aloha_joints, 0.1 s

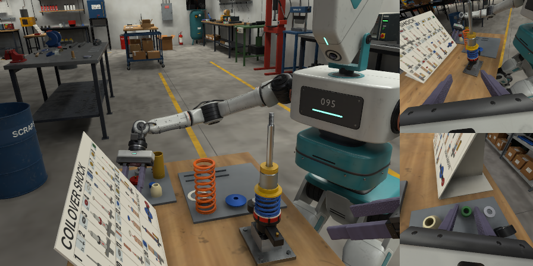R joints 52 51 -41 50 -78 66 -66, 640 -411 750, 49 51 -70, 72 -69 0, 47. L joints 56 72 -42 95 -49 81 -64, 450 256 947, 8 -82 -57, -99 -10 0, 88. Torso joints 238. Base. Camera 984 512 1357, -54 -76 -37, -81 59 -4
[0.974, 1.265, -0.727, 1.657, -0.851, 1.419, -1.111, 0.68, 0.911, 0.888, -0.708, 0.881, -1.368, 1.151, -1.150, 0.37, 0.238, 0.000, 0.000, 0.000]

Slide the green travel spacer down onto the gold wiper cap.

[0.974, 1.265, -0.727, 1.657, -0.851, 1.419, -1.111, 0.68, 0.911, 0.888, -0.708, 0.881, -1.368, 1.151, -1.149, 0.17, 0.238, 0.000, 0.000, 0.000]
